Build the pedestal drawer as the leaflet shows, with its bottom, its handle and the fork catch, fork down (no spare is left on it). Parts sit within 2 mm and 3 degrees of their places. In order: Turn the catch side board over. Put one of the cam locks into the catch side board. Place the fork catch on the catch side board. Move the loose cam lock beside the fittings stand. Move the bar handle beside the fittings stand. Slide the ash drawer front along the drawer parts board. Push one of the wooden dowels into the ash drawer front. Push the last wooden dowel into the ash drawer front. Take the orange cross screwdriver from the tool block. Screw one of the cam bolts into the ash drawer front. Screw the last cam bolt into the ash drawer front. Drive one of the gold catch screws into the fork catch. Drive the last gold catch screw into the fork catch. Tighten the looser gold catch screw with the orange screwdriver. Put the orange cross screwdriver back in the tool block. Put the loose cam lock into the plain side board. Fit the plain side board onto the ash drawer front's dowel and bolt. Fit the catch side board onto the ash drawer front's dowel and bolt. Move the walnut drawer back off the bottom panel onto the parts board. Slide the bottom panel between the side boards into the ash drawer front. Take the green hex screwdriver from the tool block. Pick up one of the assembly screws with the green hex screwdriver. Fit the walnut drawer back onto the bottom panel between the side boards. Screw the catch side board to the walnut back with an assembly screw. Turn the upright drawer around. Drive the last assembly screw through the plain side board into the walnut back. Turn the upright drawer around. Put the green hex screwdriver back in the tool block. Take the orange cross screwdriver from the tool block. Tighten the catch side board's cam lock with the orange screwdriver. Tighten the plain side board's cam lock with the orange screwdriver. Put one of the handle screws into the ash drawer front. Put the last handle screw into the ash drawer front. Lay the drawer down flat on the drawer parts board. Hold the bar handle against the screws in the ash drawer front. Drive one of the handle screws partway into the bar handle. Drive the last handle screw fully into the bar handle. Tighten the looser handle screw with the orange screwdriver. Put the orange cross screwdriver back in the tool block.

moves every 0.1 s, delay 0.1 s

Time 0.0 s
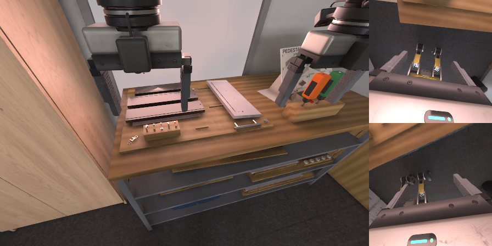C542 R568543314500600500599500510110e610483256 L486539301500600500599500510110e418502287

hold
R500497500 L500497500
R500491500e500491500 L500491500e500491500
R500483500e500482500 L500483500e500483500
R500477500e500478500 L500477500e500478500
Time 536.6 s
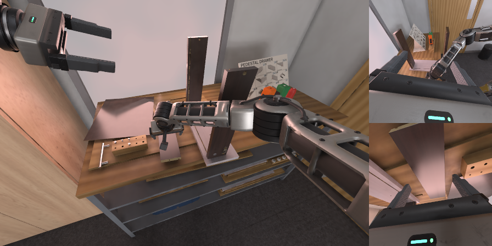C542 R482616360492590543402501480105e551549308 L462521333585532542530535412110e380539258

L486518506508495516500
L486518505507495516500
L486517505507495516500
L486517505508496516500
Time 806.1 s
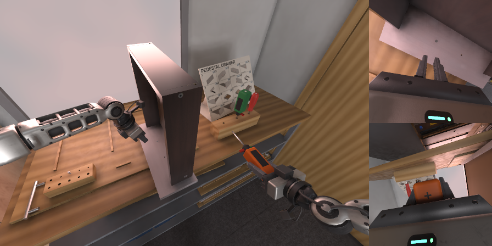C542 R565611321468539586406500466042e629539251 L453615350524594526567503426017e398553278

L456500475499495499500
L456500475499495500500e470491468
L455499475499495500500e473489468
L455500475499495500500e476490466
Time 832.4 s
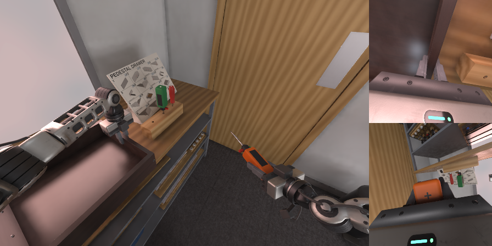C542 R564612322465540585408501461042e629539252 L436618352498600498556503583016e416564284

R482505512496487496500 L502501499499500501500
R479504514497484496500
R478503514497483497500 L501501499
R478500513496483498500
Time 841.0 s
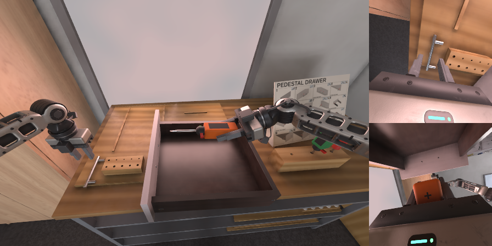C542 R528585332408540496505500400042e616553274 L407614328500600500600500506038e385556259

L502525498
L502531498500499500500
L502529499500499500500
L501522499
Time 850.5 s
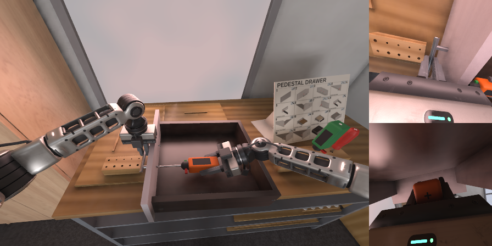C542 R515616319409542495506500400042e611567272 L463613332500600499600500504011e412564282

hold
hold
hold
hold
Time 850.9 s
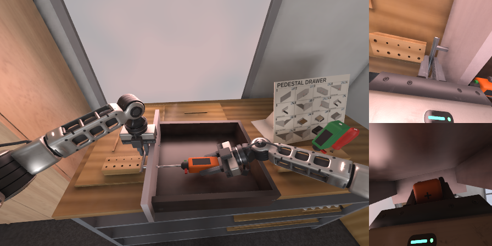C542 R515616319409542495506500400042e611567272 L463613332500600499600500505011e412564282

hold
hold
R495498499 L507499500
R496499500 L505499500
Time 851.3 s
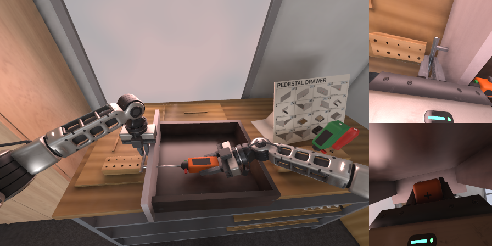C542 R515616320409541495506500400042e611567272 L463613332500600499600500505011e412564282

R498499500 L504500500501499499500
R499500500
L503500500
R499499500
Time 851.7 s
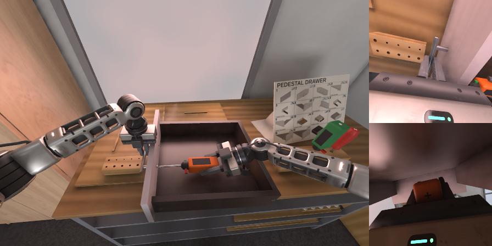C542 R515617320409541494506500400042e610568273 L463613332500600500600500505011e412564282

hold
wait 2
R500499500
R502499501 L502499500
R504500501
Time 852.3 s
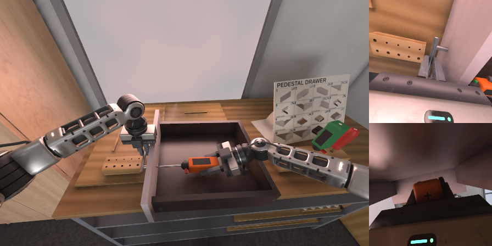C542 R515617320409541494506500400042e610568273 L463613332500600500600500505011e412564282

R508499503
R510498506 L501500501
R508496517
R505495528500500500500e490498516 L501499500500500500500
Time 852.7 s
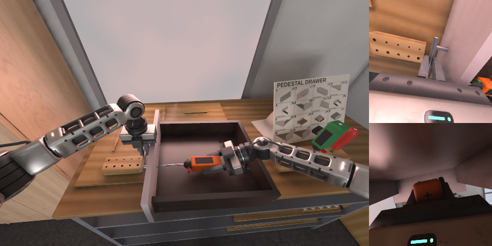C542 R519616322409540494506500400042e610568273 L463613332501600500600499506011e412564282

R503493537
R501492540
R500493532
R500495521
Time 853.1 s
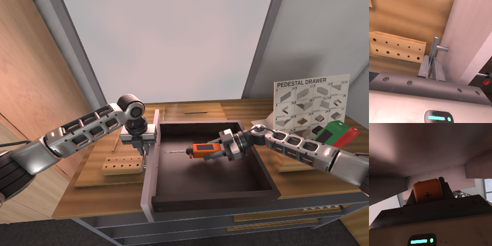C542 R520614336409541494507500400042e604567280 L463613332500600500600500506011e412564282

R501497510
hold
hold
hold
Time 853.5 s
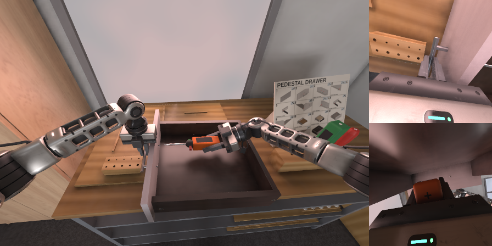C542 R520613342409541494506500400042e601567284 L463613332500600500600500506011e412564282

hold
R498503502
R496506504
R494508504500500500500
R493508504
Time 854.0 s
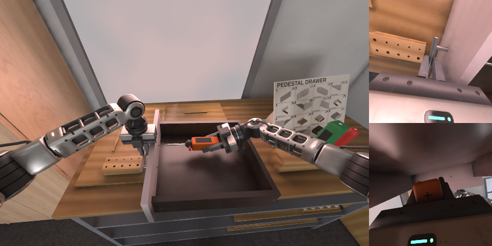C542 R519614343409541494506500400042e599568285 L464613332500600500600500506011e412564282

R494505503500501500500
R495501501
R497500500
R498499500
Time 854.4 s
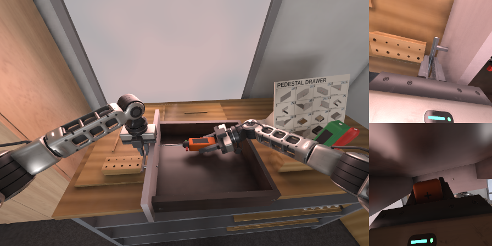C542 R516617344409541495506500400042e596570286 L463613332500600500600500506011e412564282

R499499500
R499499499
R499500499
R499500500
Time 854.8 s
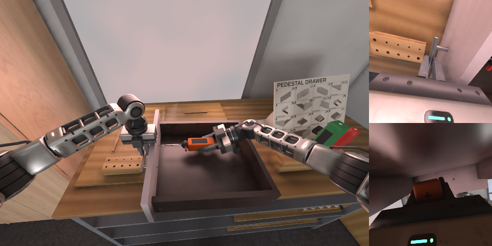C542 R515617344409541495506500400042e596570286 L464613332500600500600500506011e412564282

L502500500500501499500
R499499500 L503499500
R498498500
hold
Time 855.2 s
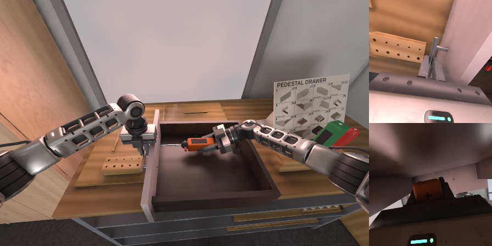C542 R515617344409541495506500400042e596570286 L464613332500600499600500506011e412564282

R497499499
R497499499
hold
L503499499
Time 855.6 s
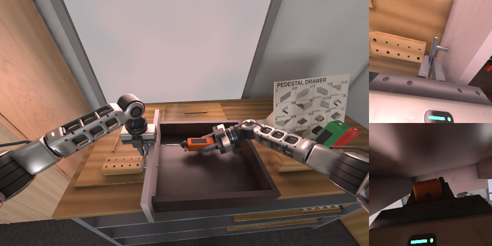C542 R515617344409541495505500400042e596570286 L463613332500600499600500506011e412564282

hold
L503500499
L503501499
hold
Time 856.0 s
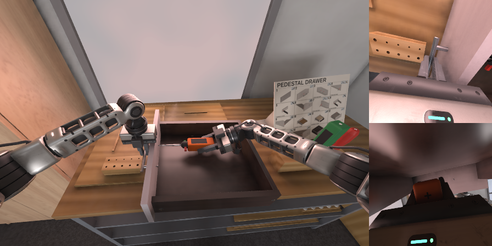C542 R515617344409541495505500400042e596570286 L463613332500600500600500506011e412564282

L503501500
L503500501
Le500496502
L503499500
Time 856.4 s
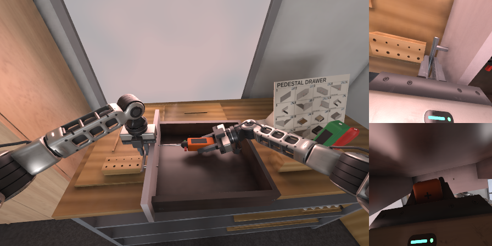C542 R515617344409541495505500400042e596570286 L463613332500600499600500506011e412563282

L503499499
hold
hold
L503500499
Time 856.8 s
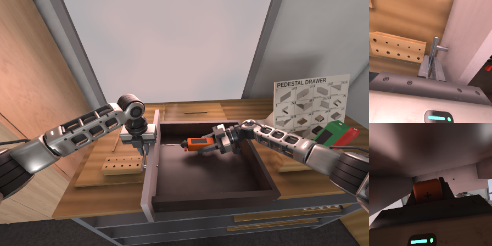C542 R515617344409541495505500400042e596570286 L463613332500600500600500506011e412563282

L503501499
hold
L503500500
hold
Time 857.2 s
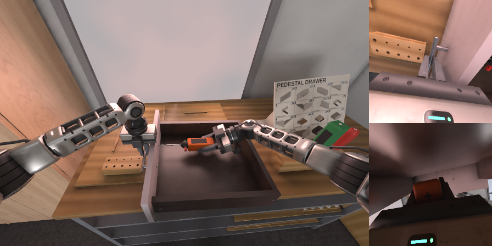C542 R515617344409541495505500400042e596570286 L463613332500600500600500506011e411563282

hold
L503499499
R496498499
R495498498 L504500499
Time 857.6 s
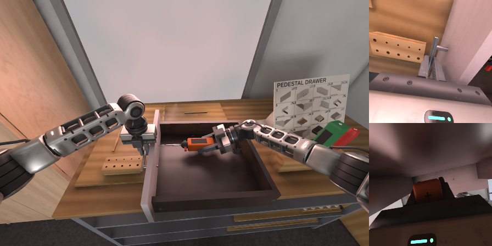C542 R515617344409541495505500400042e596570286 L463613332500600500600500506011e411563282

R494497498 L505500499500502498500
R493497497 L507500499
R494497498 L507500499
R493497497 L508500499499503498500
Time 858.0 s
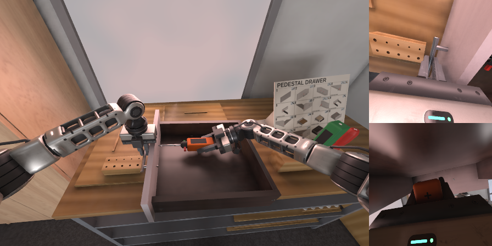C542 R515616344409542496505500400042e596569286 L464613332500600500600500506011e412563282

hold
L508499499500502497500
hold
hold
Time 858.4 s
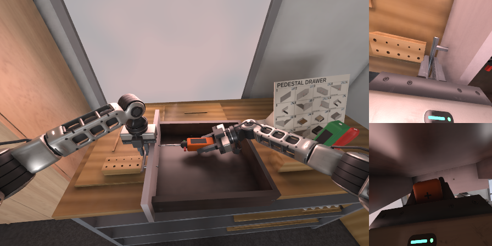C542 R515616343409542496505500400042e597569286 L464613332500600499600500505011e412563283

hold
R492498498
hold
hold
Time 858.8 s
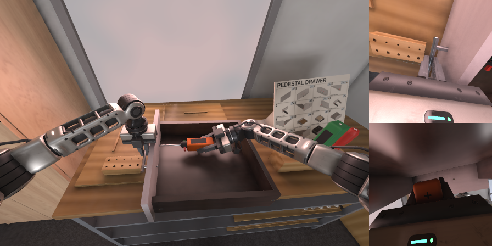C542 R514616343409542496505500400042e596569286 L463613332500600499600500506011e412563282

hold
hold
hold
hold
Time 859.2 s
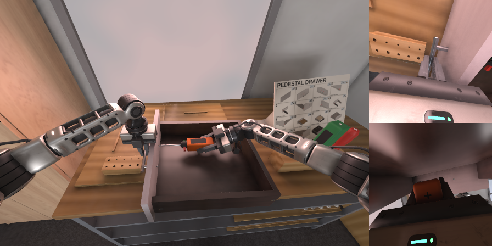C542 R514616343409542496505500400042e596569286 L464613332500600499600500505011e412563282

L507499499
R494498498 L506499499501502498500
R495499499 L505499499
R497500500 L504500500500501499500
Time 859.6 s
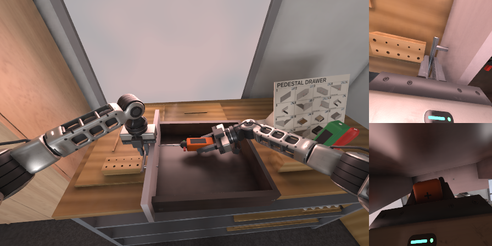C542 R514616343409542496505500400042e596570286 L463613332500600499600500505011e412563282

R498500500 L503500500
hold
L502499500501500499500
hold
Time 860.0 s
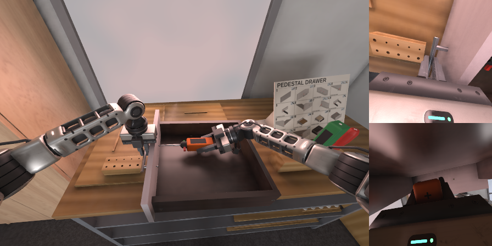C542 R514617344409541495506500400042e596570286 L464613332500600499600500506011e412563282

hold
R497499499 L504500500500501499500
R495498498 L506500499500502498500
R491496496 L508499499500503497500
R488494495 L511498498499504496500
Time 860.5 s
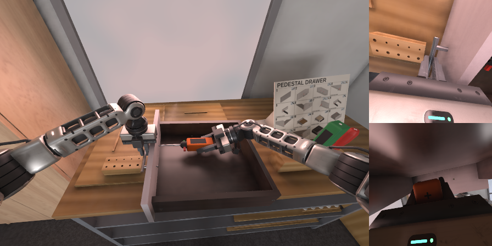C542 R514617344409541495505500400042e596570286 L463613332500600499600500506011e412563282

R486494495 L513498498
R485495495 L514498498500505496500
hold
hold
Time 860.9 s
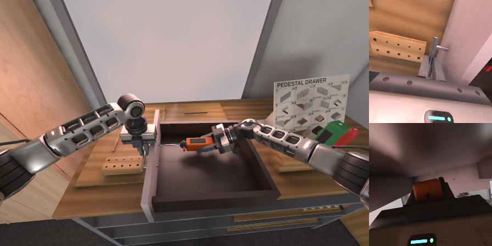C542 R514616343410543496504500400042e597569286 L463613332500600498600500506011e412563282

R485496496
hold
hold
hold
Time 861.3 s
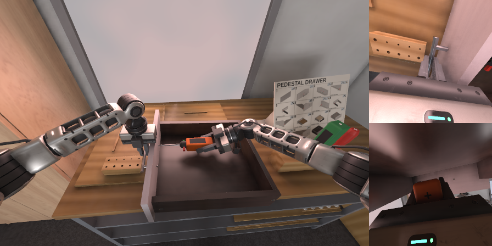C542 R514616343410543496504500400042e597569286 L463613332500600498600500505011e412563282

R485496496
hold
hold
R485496495
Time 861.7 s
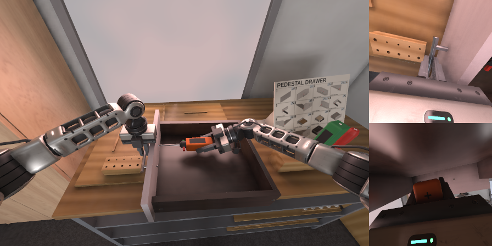C542 R514616343410543496504500400042e597569286 L463613332500600498600500505011e412563282

hold
hold
R484496496 L515499498
R484496495 L516499498500505495500
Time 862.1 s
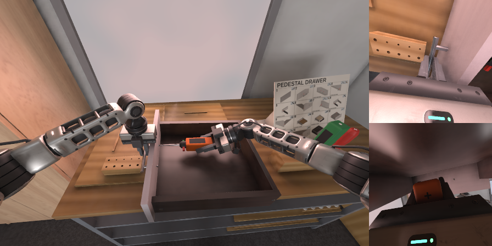C542 R513616343410543496504500400042e597569286 L463613332500600498600500505011e412563282

R483495495 L517499498
R481494494 L518499498500506494500
R480494494 L519499497
R479494493 L520499497500506493500
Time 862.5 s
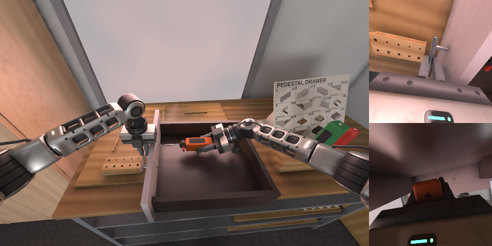C542 R513615343410544497504500400042e597569286 L463613332500600498600500505011e412563283

R478494493 L521499497
hold
hold
hold
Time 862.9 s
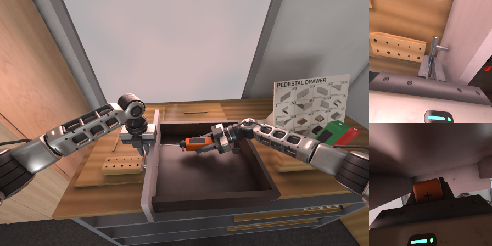C542 R513615343410544497503500400042e598568285 L463613332500600498600500504011e412563282

hold
hold
hold
R477494494
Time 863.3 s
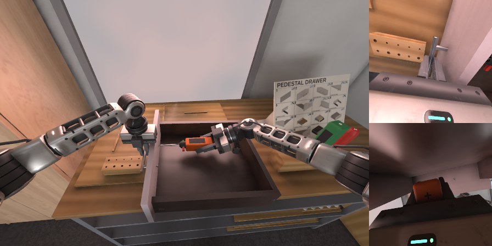C542 R513615343410544497503500400042e598568285 L463613332500600498600500504011e412563282

hold
hold
hold
hold
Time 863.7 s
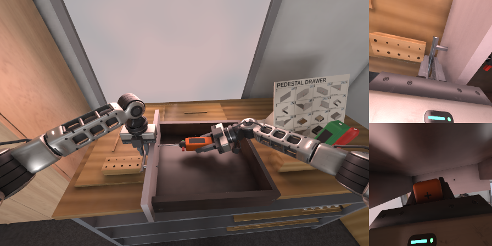C542 R513615343410544498504502400042e598568285 L463613332500600498600500504011e412563283

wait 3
R480496494 L518500497
R483497495 L516500498500504494500
R489500498 L511500499500502496500
R496502500 L506501499501500498500
R504503501 L503501500501500499500
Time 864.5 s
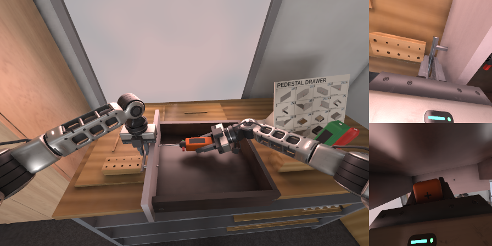C542 R513616343410543496505502400042e596570286 L464613332501600499600500505011e412563282

R513502501 L501501500501499500500
R520501496 L500501500
R522498489 L500502500501500500510
R515496474 L500502500501500500508
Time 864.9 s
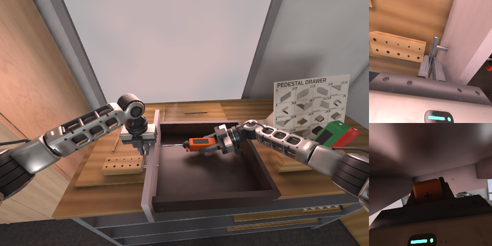C542 R518617343409541495506500400042e598570285 L464613332501600499600499506011e412563282

R507494462
R501492456e529488476 L499500497
R498492456 L500500494
R497494465 L500500489
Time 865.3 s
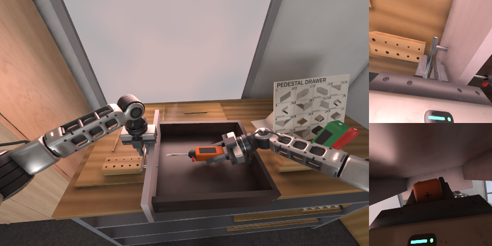C542 R522614326409541495505500400042e612565272 L464613331501600500600499506019e411564282

R498495477 L501501485
R499497489 L501501483
L501501484
L501501488
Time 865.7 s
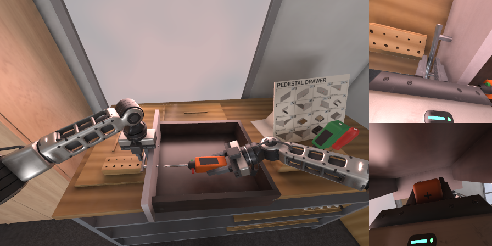C542 R521613317409541495505500400042e615563269 L464613325501600500600499506019e408565279

L500501492
L500500496
hold
hold
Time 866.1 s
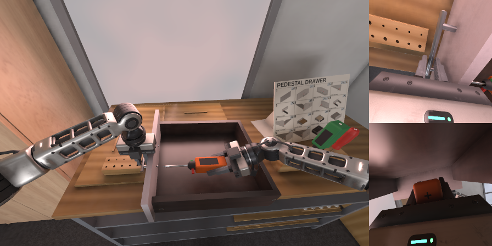C542 R521613317409541495506500400042e615563269 L464614322500600500600499506019e407566278

L500500500500500500481
hold
hold
hold
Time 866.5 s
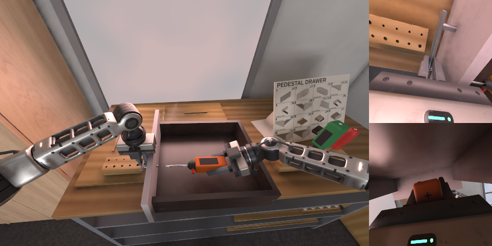C542 R521613318409541495506500400042e615563269 L464614322500600500600500506011e407566278

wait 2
R499501501
R497503503
R496506505500499500500
R494507506
R493506504
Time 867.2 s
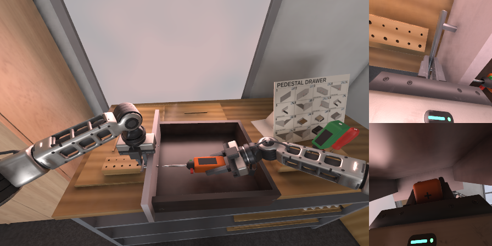C542 R520614319409541494506500400042e613565271 L464614322500600500600500506011e407566278

R494504503
R496501502
R497499501
R497499500500500501500
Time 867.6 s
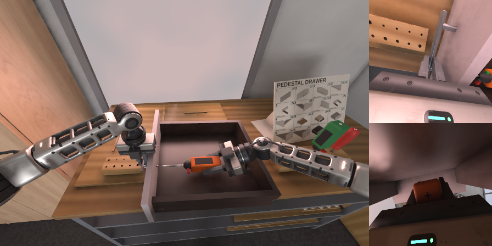C542 R517616320409541494506500400042e611567273 L464614322500600500600500506011e407566278

hold
R499499499
R499499499
hold
